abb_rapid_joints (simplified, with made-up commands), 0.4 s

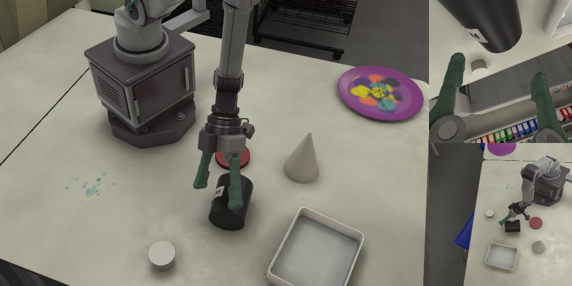R joints 2 46 140 46 -38 -127, 355 -111 116, 33 -46 -82, 91 -7 41, 100. Camera 691 -449 782, -48 47 -74, 70 71 0
MoveAbsJ [2.3,46.0,139.8,46.1,-38.4,-127.0], v10, fine, tool0;
g_MoveTo 100.0;

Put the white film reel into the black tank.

MoveAbsJ [11.4,41.7,139.7,40.0,-31.1,-87.1], v100, fine, tool0;
